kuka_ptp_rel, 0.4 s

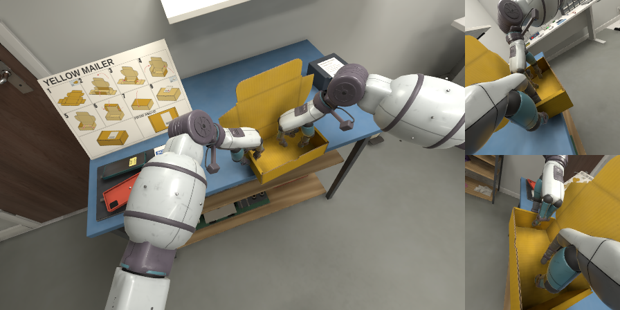R joints 62 29 -49 86 62 -64 -23, 749 -57 805, -2 -3 -100, 50 87 -3, 15, tips 21 33 153, 23 83 155, 9 54 93. L joints 63 32 -46 82 81 -70 -54, 736 103 822, 1 -6 -100, -14 99 -6, 0, tips 22 -50 152, 24 -75 153, 9 -56 77. Torso joints 499. Base. Camera 377 206 1426, 55 -8 -83, -33 -94 -12

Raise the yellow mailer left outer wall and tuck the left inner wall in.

R: PTP_REL {A1 0.84, A2 0.67, A3 0.53, A4 2.27, A5 0.18, A6 -1.89, A7 1.60}
R: GRIP(15.7)
R: SET_index({index_x -0.1, index_y -1.6, index_z 0.6})
L: PTP_REL {A1 -0.01, A2 0.63, A3 0.25, A4 1.37, A5 0.08, A6 -0.37, A7 0.85}
L: GRIP(0.4)
L: SET_thumb({thumb_x 1.1, thumb_y -9.4, thumb_z -4.2})
L: SET_index({index_x 1.3, index_y 9.2, index_z -4.1})
SET_torso({t1 0.9})
